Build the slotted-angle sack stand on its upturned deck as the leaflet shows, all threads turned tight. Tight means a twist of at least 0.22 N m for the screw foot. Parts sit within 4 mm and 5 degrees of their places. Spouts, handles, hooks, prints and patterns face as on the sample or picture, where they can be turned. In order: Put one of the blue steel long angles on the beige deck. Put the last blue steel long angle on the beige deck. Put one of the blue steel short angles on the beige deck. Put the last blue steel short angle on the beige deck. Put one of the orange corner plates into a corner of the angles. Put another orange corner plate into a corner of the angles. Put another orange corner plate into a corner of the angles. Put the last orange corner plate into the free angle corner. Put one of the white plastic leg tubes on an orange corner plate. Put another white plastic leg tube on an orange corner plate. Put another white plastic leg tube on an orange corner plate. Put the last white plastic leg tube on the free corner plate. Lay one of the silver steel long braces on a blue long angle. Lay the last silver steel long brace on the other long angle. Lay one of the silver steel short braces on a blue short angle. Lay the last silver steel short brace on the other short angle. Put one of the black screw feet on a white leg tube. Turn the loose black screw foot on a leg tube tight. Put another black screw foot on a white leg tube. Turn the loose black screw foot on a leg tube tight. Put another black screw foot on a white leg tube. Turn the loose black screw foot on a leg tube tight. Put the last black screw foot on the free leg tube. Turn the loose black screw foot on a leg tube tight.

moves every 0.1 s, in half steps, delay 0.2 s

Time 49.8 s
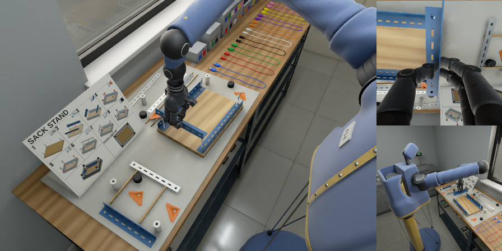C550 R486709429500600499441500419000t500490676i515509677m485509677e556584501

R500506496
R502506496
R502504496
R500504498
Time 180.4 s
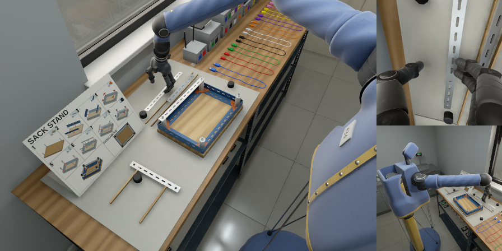C550 R457740520487599508584516448073t500452677i515547678m485548678e567607510

R494498504m500498500
Rm500498500
hold
hold
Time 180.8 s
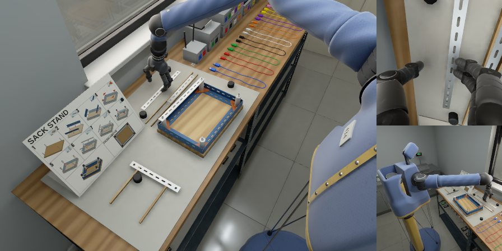C550 R454740522486599508584516448073t500452677i515547678m485547678e565608509

hold
R500498498
R500496498t500504494i500495494m500496494
R502486496t500509489i500488482m500489482
R506472494498500498500t500511484i500489484m500494491
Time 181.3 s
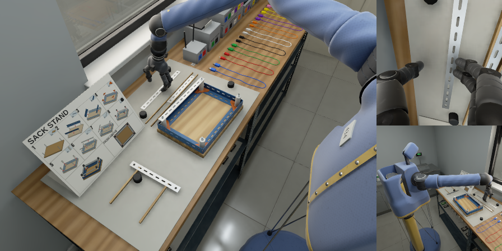C550 R454740522486599509584516448071t500452677i515546678m485545678e565608509

R515458489495500490500t500511487i500490489m500507506
R523454481489498483500i500490497
R523466479489498483500t500504497i500494499
R519482485491500485500t500503500i500495500
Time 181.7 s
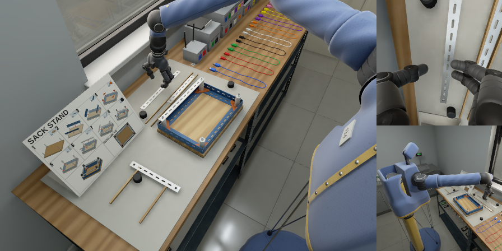C550 R456734521491599506584511448049t500466660i515532660m485543673e565605509

R513498489495500490500t500503501i500496500
R506510494498500494500t500503500
Rt500503500
R502500496t500503500
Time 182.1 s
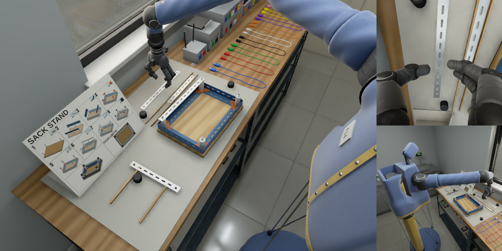C550 R459732518499600500585501448043t500470659i515525660m485546677e561603507

hold
Rt500504500i500499500m500498500
Rt500509497i500494498m500490499
Rt500501500i500501500m500491487
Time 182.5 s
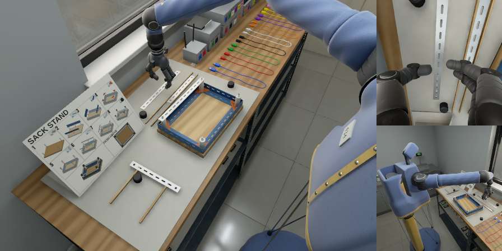C550 R460733518500600500585500448039t500473658i515523660m485546677e560604507

Rm500490484
Ri500503501m500494487
Rm500492494
Rm500491498
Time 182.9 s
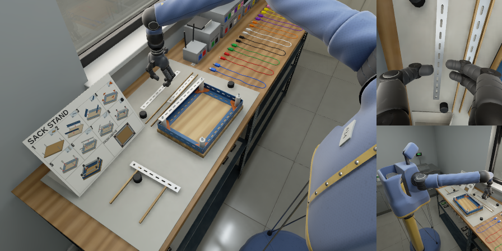C550 R460733518500600500585500448030t500476658i515523660m485534663e560604506

Rt500502498i500496498m500495498
R500504498t500499500i500500501m500498500e484506491
R500516498t500501499i500498499m500498499
R500530496t500505498i500496498m500494498
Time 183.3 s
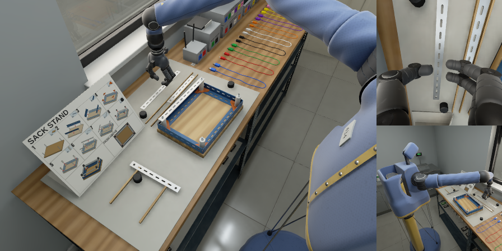C550 R460734518500600500585500448025t500476658i515522659m485526659e560604506

R502540496t500499500i500501500m500500501
R502542498t500498501i500503501m500500501
R500536498t500497502
R502526496
